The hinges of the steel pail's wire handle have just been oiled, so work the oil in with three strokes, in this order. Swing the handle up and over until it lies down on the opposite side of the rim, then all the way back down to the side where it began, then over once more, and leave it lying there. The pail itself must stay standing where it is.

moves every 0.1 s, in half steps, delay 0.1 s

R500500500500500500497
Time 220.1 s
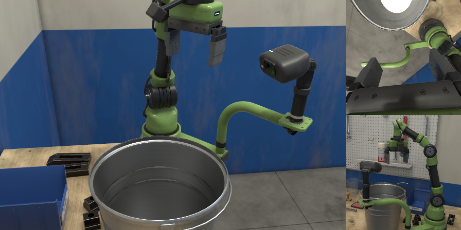C527 R513555422500600500421500561094

R502508488501498503500
R506522470504492506491
R514542446509486511500
R521562425512480515495
R529578415515474518500
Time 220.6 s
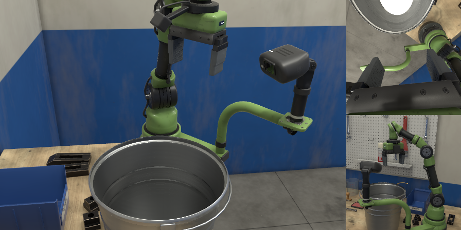C527 R514559416496600503418495557080

R534590412515470518494
R536598417515468518500
R539604422513468517495
R540608431514468515500
R542612438514468515497
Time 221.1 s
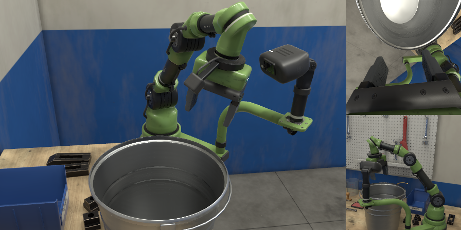C527 R521579399482598512410479537069

R541608448513470513500
R537600458511472512500
R529584470508478509500
R522566478506482506500
R515544486503488503500
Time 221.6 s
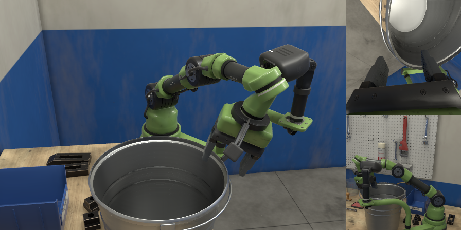C527 R528599390470594515407468517066

R509524492502494501497
R505508497500498500497
hold
R500500500
hold
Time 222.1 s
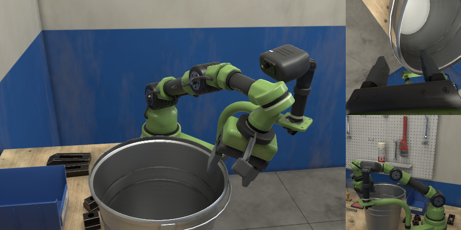C527 R530603389469594515407467513063

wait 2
R496514501502500507500
R489526501501500515500
R482534502504500520500
R480534502503500522500
R480528502503500522500
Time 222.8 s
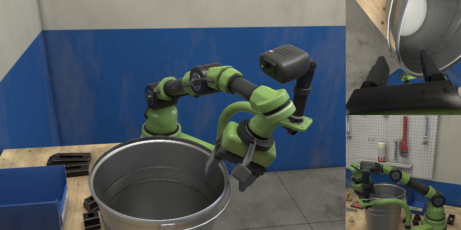C527 R528607389463591516409461513063

R480522502502500518500
R487508502502500507500
R493494502502500494500
R498482499502500482500
R498474499503500473500
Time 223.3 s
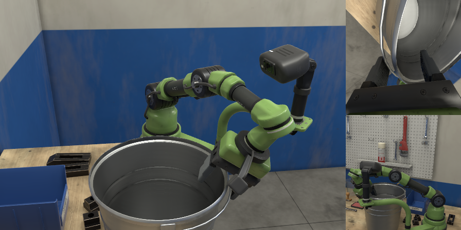C527 R525610389455587518413453512063

R498468499505500468500
R496462501503498465500
R492456504503494465500
R487450508500488468500
R481442513495480477500
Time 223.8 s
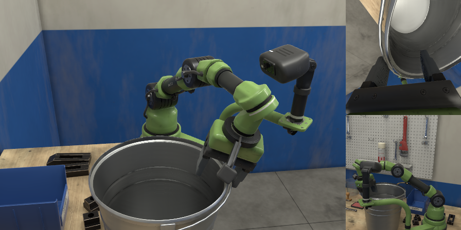C527 R524604389475595520404473510064

R473436518489472488500
R465430524482468496500
R453428526477466501500
R442430527472468503500
R435434529468472500500
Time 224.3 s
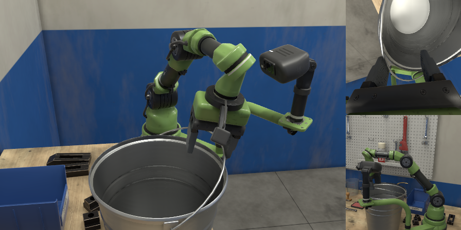C527 R519590393482598508402483493064

R432442528466478495500
R432450528468486487481
R434462522475494479500
R434472514484502473464
R427482505492508468500
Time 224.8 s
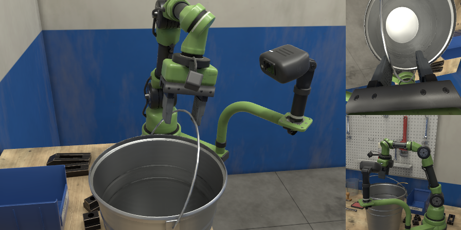C527 R505578398489598483403486483044

R418490498497510465486
R412502491502510463500
R413512490505510461500
R417522489507510460500
R422530488510510459520
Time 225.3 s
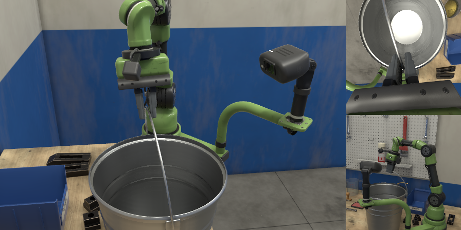C527 R488577398512597481401510489010

R430540489512508460500
R436546489511508461524
R440556490510506463500
R444562492510506463500
R452566492511506468500
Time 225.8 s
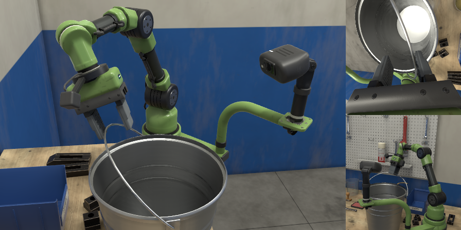C527 R474585396539591487408539496046

R460564493510504470500
R470560494511502474500
R478556497510502478500
R485550499508502482500
R490546499506502483500
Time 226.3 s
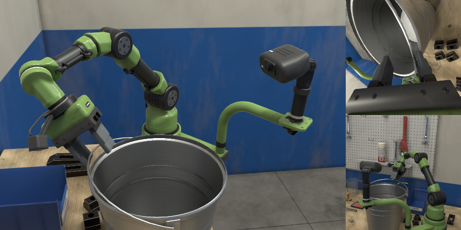C527 R466598394557581492418558502046

R494540500505502485500
R496536499504500487500
R500532500504500487500
R500528500504500489500
R500522500504500489500
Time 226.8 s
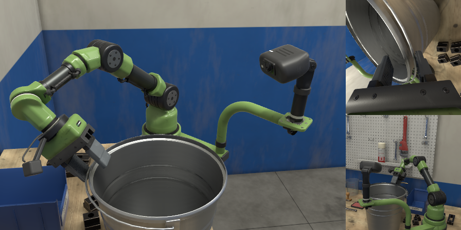C527 R464606394565575495425566505046

R500518500504500489500
hold
R500506500
hold
hold
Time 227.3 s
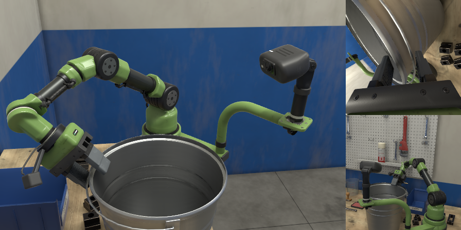C527 R465610394571570496430571507046

hold
R498494506498500506500
R498486512497500509500
R498474512496500513500
R499466508495500515500
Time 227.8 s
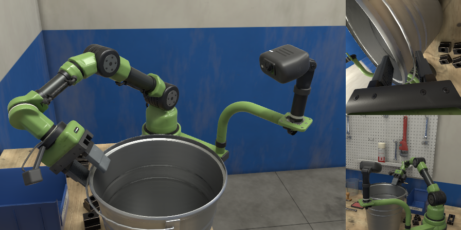C527 R464609395569572496428569506046

R503456505494500519500
R508446503493500521500
R514436503491498527500
R524426504490498530500
R536420506489496534500
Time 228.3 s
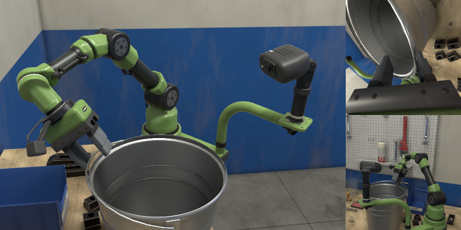C527 R465600396559581492419559503046

R548418508486496535500
R558424509487494540500
R566430512485492544484
R576440513487492546500
R582450513487490546482
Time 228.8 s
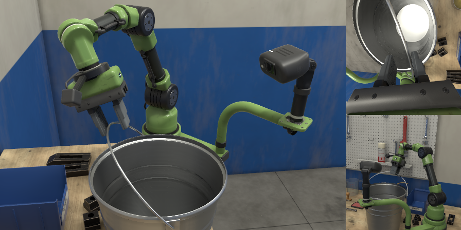C527 R476583398532594485405532495030

R591462512489490545500
R594474509494488544496
R594488504500490542500
R588500496506492538512
R578514488514496534500
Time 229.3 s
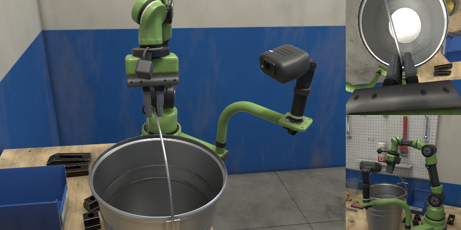C527 R495576400501598482401499487010

R572524482520500530529
R567534476525506525500
R566542474529512520522
R566554474530520512500
R565560476528524505500
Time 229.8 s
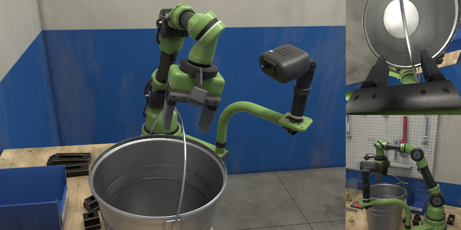C527 R509582396482598499402482488064

R560566480523528499500
R553566482520528498500
R543564485514526496500
R534562488511524499500
R524554491506518506500
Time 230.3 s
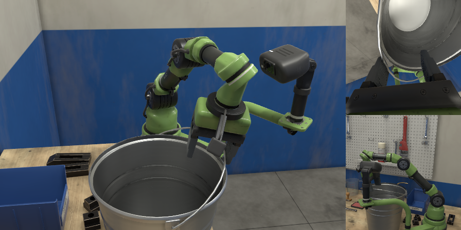C527 R520594392482597516402482502064

R516548495503512516500
R511542498499508523500
R509538499497504528500
R506532500497502528500
R504528499497500528500
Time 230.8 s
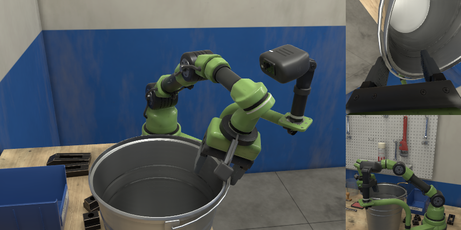C527 R524605391471594520406469511064

R502524501496500524500
R502522501497500522500
R500518500497500520500
R500516500499500516500
R500510500499500510500
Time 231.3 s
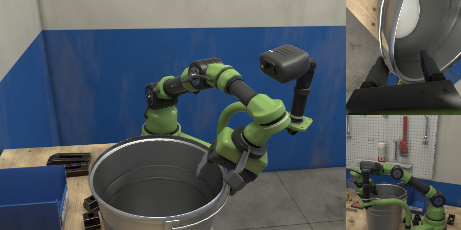C527 R524610391456588518412453512064

hold
R500502500
hold
hold
R500494500500500494500
R501488498502500488500
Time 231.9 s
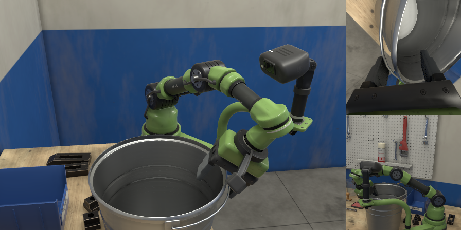C527 R524611391453586518414451512064

R501482498502500482500
R498476499504500476500
R496468499504500470500
R494462498504498463500
R492454499502498463500
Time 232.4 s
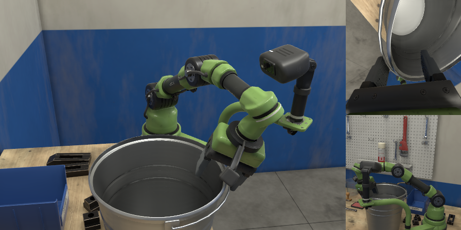C527 R524606391467592520407465511065

R487448500501494466500
R482438504499488478500
R475430506495482490500
R466426512490476499500
R457424515485472501500
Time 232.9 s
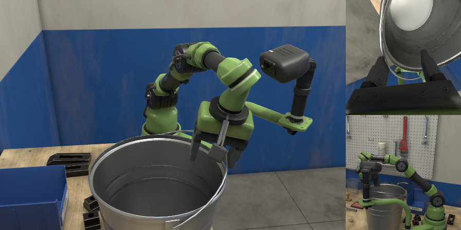C527 R521594391483597517402482504064

R447426520480470502500
R438430521477472501500
R432440526472476495500
R432452528470480488480
R431466530471488480500
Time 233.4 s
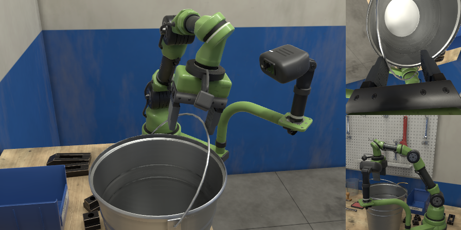C527 R511581395482598501402482489064

R432476528473494474460
R424488519479500468478
R416496510485506463485
R411506502494510460500
R410514497499510460503
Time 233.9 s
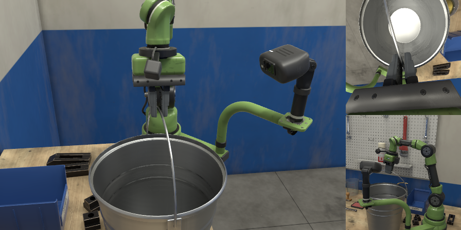C527 R493576399504598482401502487009

R416524493505510460500
R423530491507510460519
R432538490509508461500
R438546490511508461515
R440556490513506462500
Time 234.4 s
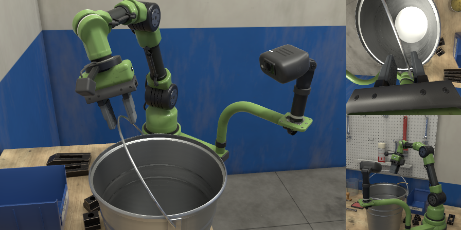C527 R477582398531594485405531494040

R442562491512506464500
R449566494511506468500
R460566495510504470500
R472560495509504473500
R480556496508502477500
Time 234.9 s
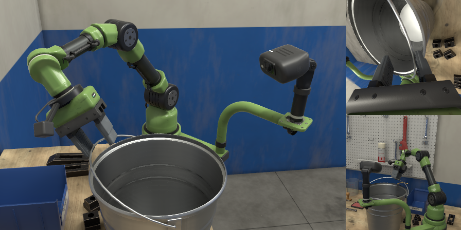C527 R467595396553584491416554501046

R486550497508502482500
R490546499508500484500
R494540500507500485500
R496536499504500487500
R498532499504502487500
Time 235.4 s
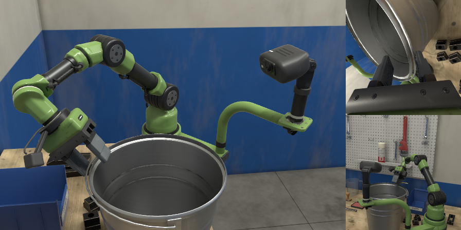C527 R464605396564577495423564504046

R498528499504500489500
R500522500504500489500
R500518500502500488500
hold
R500506500
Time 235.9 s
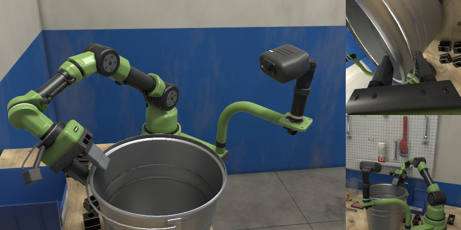C527 R464610396570571496429571506046

R500502500501500498500
hold
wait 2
R495496503
R488492504501500498500
R478482503
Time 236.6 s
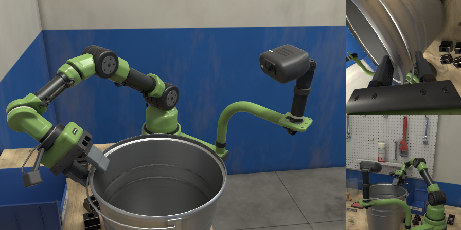C527 R464610396572570496430572507046

R472472503500500500511
R472460501497502503500
R477448501494504504520
R482434498492508506500
R488424498490510505518
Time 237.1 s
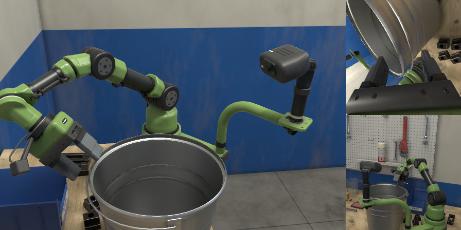C527 R459604396571570495430571506076

R494422500490510505500
R497424501488510504500
R499436502491508503500
R501450503491506501500
R501470503496504501500
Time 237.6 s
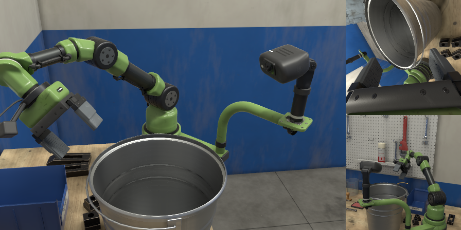C527 R457590396568572486428569506094

R502484501
hold
hold
hold
hold
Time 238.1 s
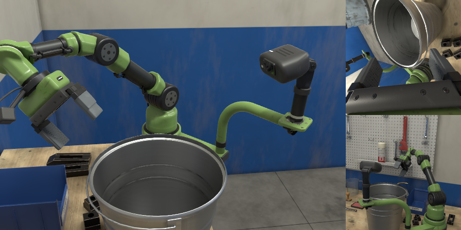C527 R457585397567572482428569506094

hold
hold
hold
hold
hold
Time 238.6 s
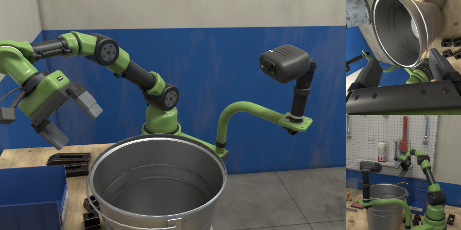C527 R457585397567572482428569506094

hold
hold
hold
hold
hold
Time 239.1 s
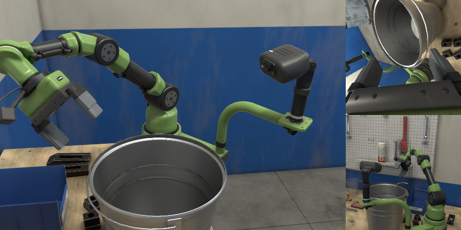C527 R457585397567572482428569506094

done
